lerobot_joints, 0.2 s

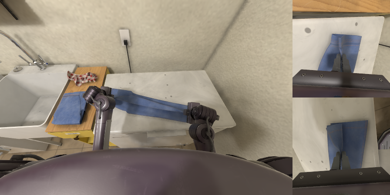R joints -28 5 -5 137 27 -81 77, 387 -253 894, 46 -5 -88, -88 11 -47, 4. L joints -1 -6 -4 119 57 -86 28, 492 232 902, 50 -7 -87, 86 -11 50, 4. Torso joints 754. Base. Head 0 56. Camera 125 0 1453, 56 0 -83, 0 -100 0
{"right_j1.pos": -27.7, "right_j2.pos": 5.2, "right_j3.pos": -4.7, "right_j4.pos": 137.4, "right_j5.pos": 27.0, "right_j6.pos": -81.2, "right_j7.pos": 76.6, "right_grip.pos": 4, "left_j1.pos": -1.1, "left_j2.pos": -5.7, "left_j3.pos": -4.5, "left_j4.pos": 118.6, "left_j5.pos": 56.7, "left_j6.pos": -86.0, "left_j7.pos": 27.9, "left_grip.pos": 3, "t1.pos": 754.0, "forward.pos": 0.0, "left.pos": 0.0, "turn_left.pos": 0.0, "pan.pos": 0.0, "tilt.pos": 56.0}

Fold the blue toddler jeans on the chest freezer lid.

{"right_j1.pos": -32.3, "right_j2.pos": 2.1, "right_j3.pos": -3.4, "right_j4.pos": 138.7, "right_j5.pos": 22.9, "right_j6.pos": -75.1, "right_j7.pos": 77.7, "right_grip.pos": 4, "left_j1.pos": -1.5, "left_j2.pos": -5.7, "left_j3.pos": -4.2, "left_j4.pos": 118.1, "left_j5.pos": 56.5, "left_j6.pos": -85.7, "left_j7.pos": 27.6, "left_grip.pos": 3, "t1.pos": 753.3, "forward.pos": -0.1, "left.pos": 0.0, "turn_left.pos": 0.0, "pan.pos": 0.0, "tilt.pos": 56.0}
